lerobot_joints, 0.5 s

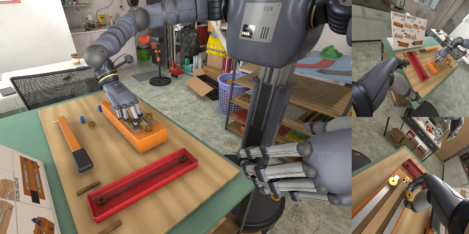R joints 82 37 -98 74 124 -61 -73, 563 -134 97, 0 0 -100, -14 99 0, 28, tips 14 25 124, 24 68 125, 6 68 125, -10 40 66, -22 39 59. L joints 35 50 -7 87 102 -89 21, 517 297 256, -36 -74 -57, -93 31 18, 96, tips 15 12 123, 21 -106 124, 4 -106 125, -13 -107 122, -28 -104 102. Torso joints 726. Base. Camera 766 371 441, -51 -67 -54, -78 63 -3
{"right_j1.pos": 82.3, "right_j2.pos": 36.5, "right_j3.pos": -97.8, "right_j4.pos": 74.1, "right_j5.pos": 123.7, "right_j6.pos": -61.4, "right_j7.pos": -73.5, "right_grip.pos": 29, "right_thumb_x.pos": 14.4, "right_thumb_y.pos": 25.1, "right_thumb_z.pos": 124.1, "right_index_x.pos": 23.6, "right_index_y.pos": 68.2, "right_index_z.pos": 125.4, "right_middle_x.pos": 6.0, "right_middle_y.pos": 68.2, "right_middle_z.pos": 125.3, "right_ring_x.pos": -9.7, "right_ring_y.pos": 40.1, "right_ring_z.pos": 65.8, "right_little_x.pos": -21.6, "right_little_y.pos": 39.0, "right_little_z.pos": 59.4, "left_j1.pos": 34.7, "left_j2.pos": 50.2, "left_j3.pos": -6.8, "left_j4.pos": 86.6, "left_j5.pos": 101.7, "left_j6.pos": -89.3, "left_j7.pos": 20.6, "left_grip.pos": 100, "left_thumb_x.pos": 15.0, "left_thumb_y.pos": 12.0, "left_thumb_z.pos": 123.1, "left_index_x.pos": 21.1, "left_index_y.pos": -105.7, "left_index_z.pos": 124.2, "left_middle_x.pos": 4.0, "left_middle_y.pos": -106.2, "left_middle_z.pos": 125.3, "left_ring_x.pos": -12.5, "left_ring_y.pos": -106.9, "left_ring_z.pos": 121.5, "left_little_x.pos": -28.1, "left_little_y.pos": -104.4, "left_little_z.pos": 102.2, "t1.pos": 725.8, "forward.pos": 0.0, "left.pos": 0.0, "turn_left.pos": 0.0}

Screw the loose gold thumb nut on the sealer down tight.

{"right_j1.pos": 81.6, "right_j2.pos": 17.3, "right_j3.pos": -97.9, "right_j4.pos": 46.1, "right_j5.pos": 123.1, "right_j6.pos": -96.9, "right_j7.pos": -122.5, "right_grip.pos": 29, "right_thumb_x.pos": 14.6, "right_thumb_y.pos": 25.1, "right_thumb_z.pos": 124.2, "right_index_x.pos": 23.6, "right_index_y.pos": 68.2, "right_index_z.pos": 125.3, "right_middle_x.pos": 6.0, "right_middle_y.pos": 68.2, "right_middle_z.pos": 125.3, "right_ring_x.pos": -9.8, "right_ring_y.pos": 40.4, "right_ring_z.pos": 65.3, "right_little_x.pos": -21.4, "right_little_y.pos": 38.9, "right_little_z.pos": 59.5, "left_j1.pos": 34.3, "left_j2.pos": 50.1, "left_j3.pos": -6.8, "left_j4.pos": 86.7, "left_j5.pos": 101.5, "left_j6.pos": -89.0, "left_j7.pos": 20.3, "left_grip.pos": 100, "left_thumb_x.pos": 15.0, "left_thumb_y.pos": 12.0, "left_thumb_z.pos": 123.1, "left_index_x.pos": 21.1, "left_index_y.pos": -105.6, "left_index_z.pos": 124.2, "left_middle_x.pos": 4.0, "left_middle_y.pos": -106.2, "left_middle_z.pos": 125.3, "left_ring_x.pos": -12.6, "left_ring_y.pos": -106.9, "left_ring_z.pos": 121.5, "left_little_x.pos": -28.2, "left_little_y.pos": -104.4, "left_little_z.pos": 102.2, "t1.pos": 729.3, "forward.pos": 0.0, "left.pos": 0.0, "turn_left.pos": 0.0}
